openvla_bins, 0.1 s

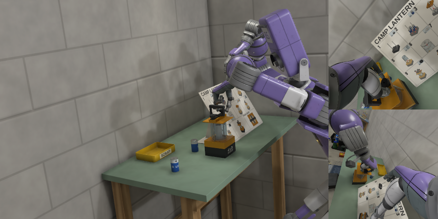R 369 -192 1895, 11 97 23, -94 17 -29, 96, tips 15 -12 123, 21 106 124, 4 106 125, -13 107 122. L 269 -2 1794, 0 100 9, 79 5 -61, 18, tips 16 -24 124, 15 -70 125, 7 -44 68, -10 -40 60. Base. Camera 643, -11 -97 -23

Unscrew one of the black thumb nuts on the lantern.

128 128 128 128 128 128 255 128 128 128 128 128 128 128 128 128 128 128 128 128 129 128 132 167 139 51 128 128 128 128 128 128 128 129 130 128 128 130 128 128 128
